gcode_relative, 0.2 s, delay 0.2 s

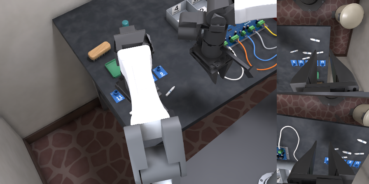R 262 -77 183, 3 -3 -100, 6 100 -3, 27. L 289 161 213, 4 -1 -100, -1 100 -1, 28. Camera -61 392 963, 47 -28 -84, -61 -79 -8

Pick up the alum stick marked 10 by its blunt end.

T1 G91 G1 X8.4 Y-0.4 Z2.8 A2.5 B-2.5 C2.4 S27.2
T2 G91 G1 X17.5 Y-11.5 Z-19.7 A0.1 B0.2 C-7.2 S28.3
